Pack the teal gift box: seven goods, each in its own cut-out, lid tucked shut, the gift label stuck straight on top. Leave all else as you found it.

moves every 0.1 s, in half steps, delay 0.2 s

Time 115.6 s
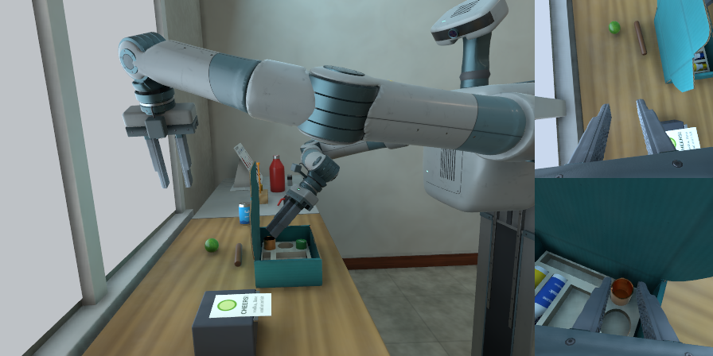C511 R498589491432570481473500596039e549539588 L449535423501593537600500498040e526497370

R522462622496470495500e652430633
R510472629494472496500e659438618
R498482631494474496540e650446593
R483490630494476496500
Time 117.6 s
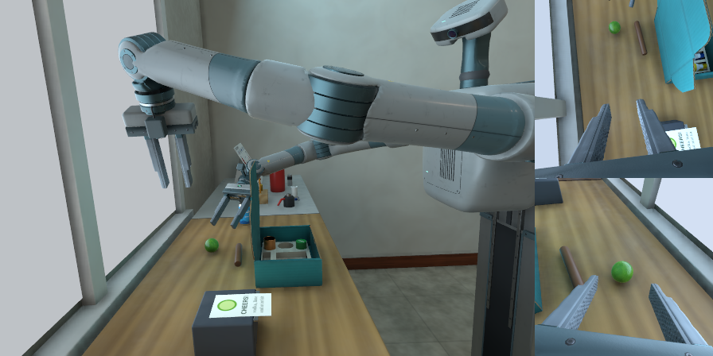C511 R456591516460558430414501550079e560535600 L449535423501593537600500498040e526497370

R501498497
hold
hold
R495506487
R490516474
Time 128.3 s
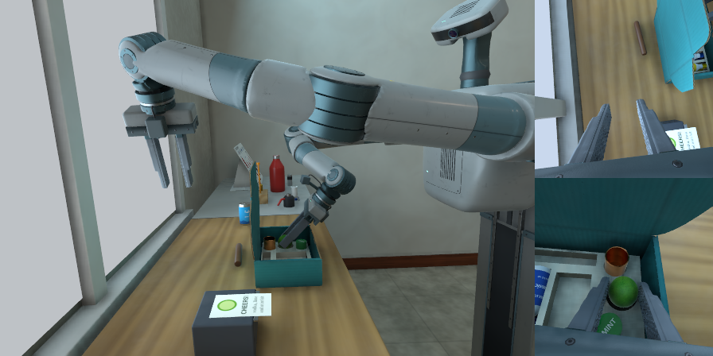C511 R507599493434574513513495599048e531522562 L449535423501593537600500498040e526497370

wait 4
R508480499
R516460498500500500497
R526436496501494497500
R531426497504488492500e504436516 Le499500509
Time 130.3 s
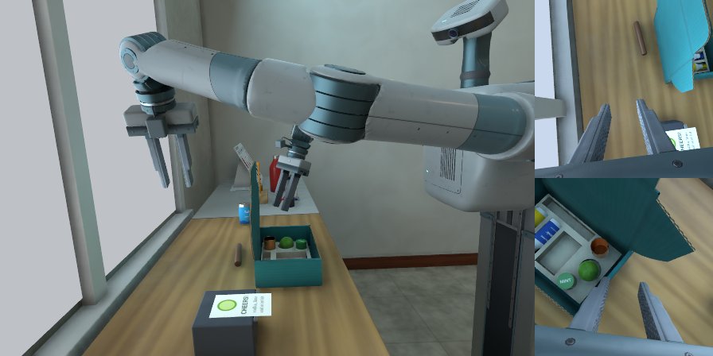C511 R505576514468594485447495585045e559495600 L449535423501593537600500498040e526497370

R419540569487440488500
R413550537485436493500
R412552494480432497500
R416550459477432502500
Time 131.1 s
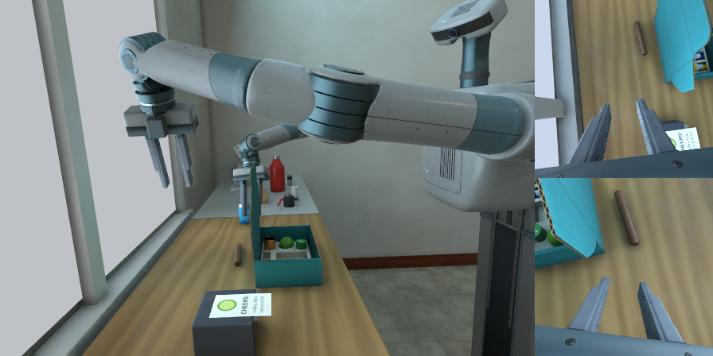C511 R478588524501590456405514527045e550513593 L449535423501593537600500498040e526497370

R470502415482464509500
R483500442485474506500
R493498469491484504500
hold
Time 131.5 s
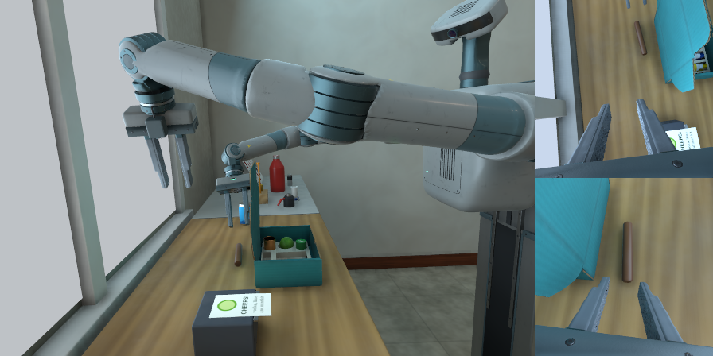C511 R470590508509584447401512501045e540520580 L449535423501593537600500498040e526497370

hold
hold
R504498499
hold
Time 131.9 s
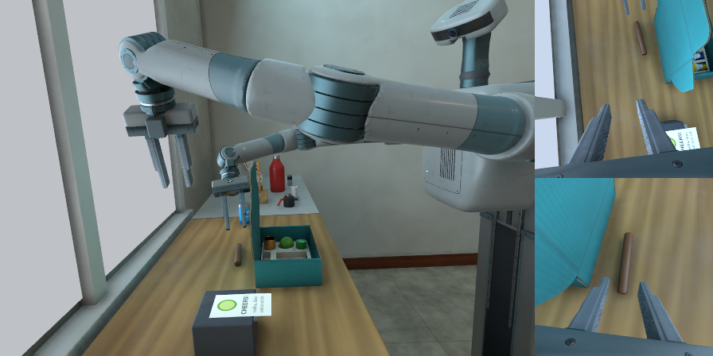C511 R470590506512582444401511495045e539521579 L449535423501593537600500498040e526497370

R504506494
R503518486e489506483
R505532474
R506544464501498502500
R507546461
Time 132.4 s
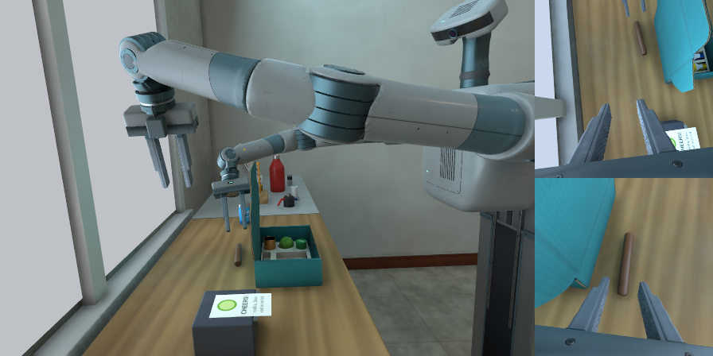C511 R470592504512582444401511495045e539521578 L449535423501593537600500498040e526497370

R508544465
R508536471
R508532476500500500500
R507528478
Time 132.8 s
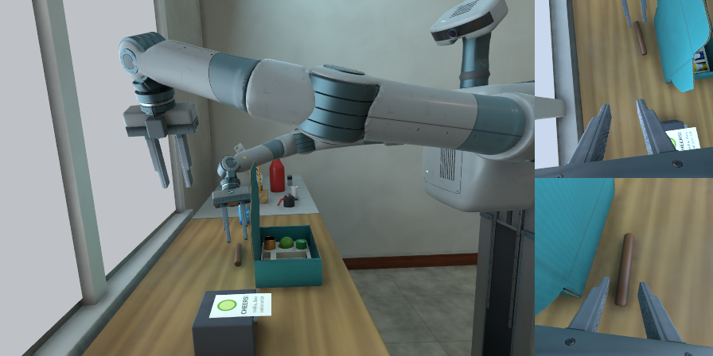C511 R471599499512583445401510494045e537524575 L449535423501593537600500498040e526497370

R507528480
R505520485
R503512490
hold
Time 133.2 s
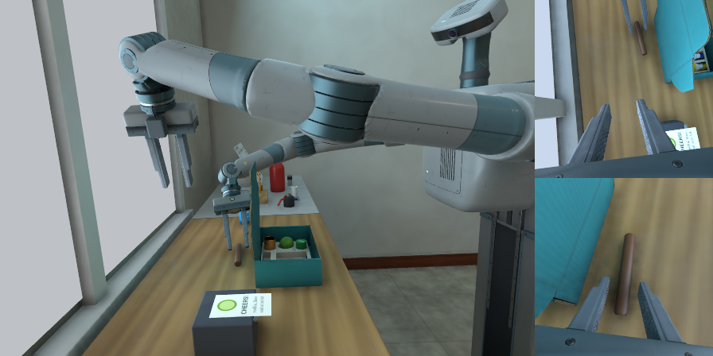C511 R472604495512583445401510494045e537527573 L449535423501593537600500498040e526497370

hold
hold
R504498499500500500492
hold
hold
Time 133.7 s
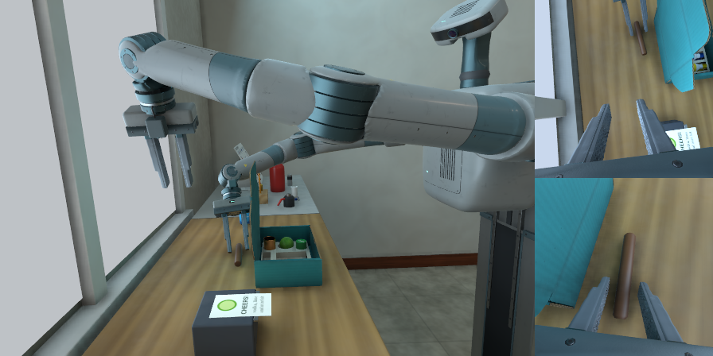C511 R472606495512583445401510494045e536528572 L449535423501593537600500498040e526497370

R503498501500500500492
hold
R503498501500500500492
hold
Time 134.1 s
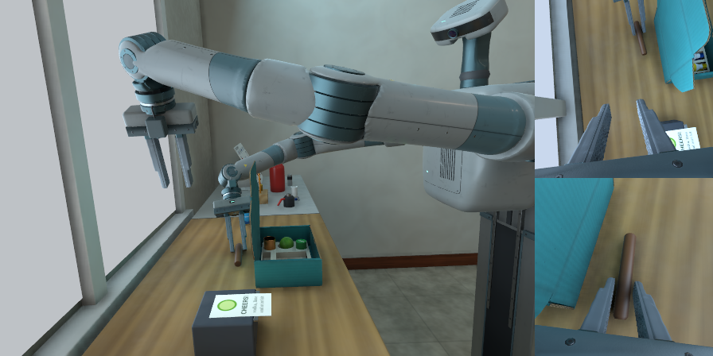C511 R472606494512583445401510494029e536528572 L449535423501593537600500498040e526497370

R502496499500500500492
hold
R502496499500500500492
hold
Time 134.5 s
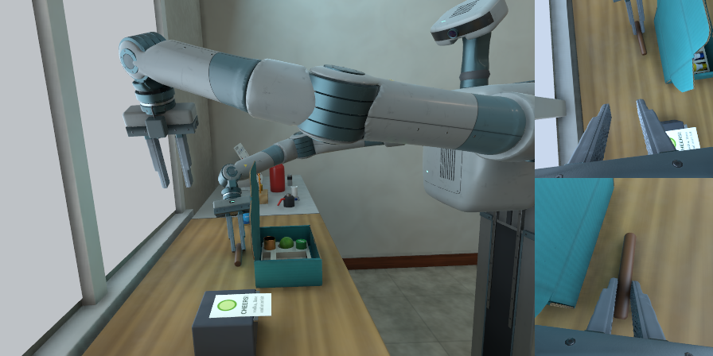C511 R472606495512582445401511494020e536528572 L449535423501593537600500498040e526497370

hold
R494480496
R488464496501500502500
R485454523501500504500
R489456557503500507500
R500466596504500509500
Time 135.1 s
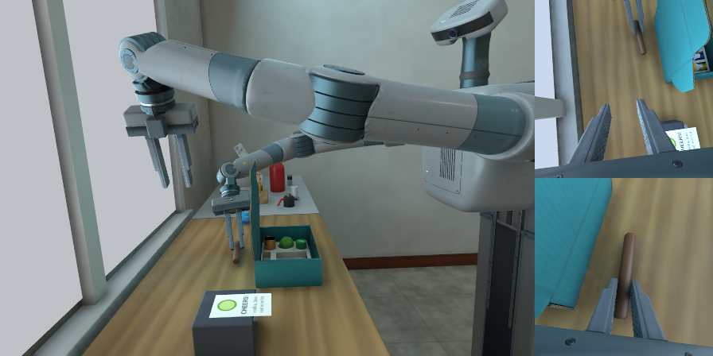C511 R470603494512583445401510494020e536527572 L449535423501593537600500498040e526497370

R511474620504500509500
R522478633504500509500e550480577
R530476636504500509500
R540472635506500511500
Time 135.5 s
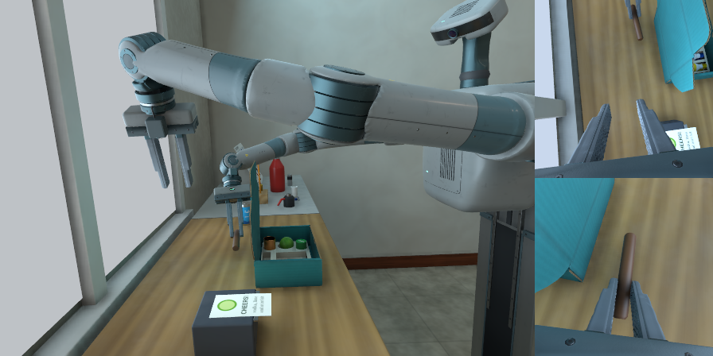C511 R470597509508584446400505494020e540524579 L449535423501593537600500498040e526497370

R550466629506500511500
R562458620507500512500
R574450607507500514500
R588442582508502516500
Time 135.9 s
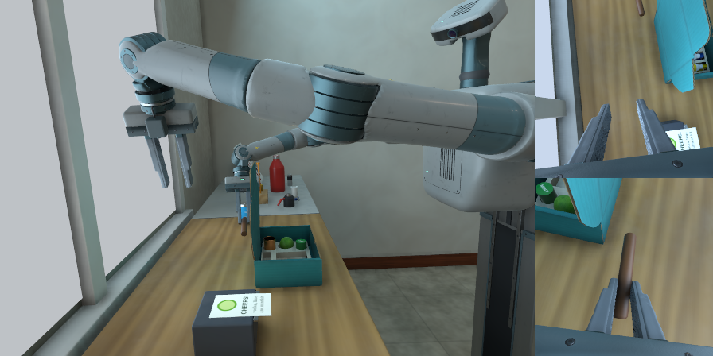C511 R476593531502586449400499495020e551520594 L449535423501593537600500498040e526497370

R597434549508502521500
R603434502507500523500e604466568
R600436458507500525500
R587448418505500524500
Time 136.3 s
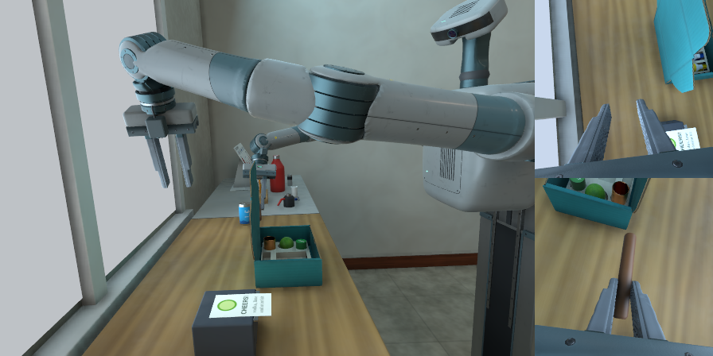C511 R489584544492588453401489496020e569514610 L449535423501593537600500498040e526497370

R570460390504500522500
R553474373503500520500
R539486364503500520500e454486474
R525496360501500521500
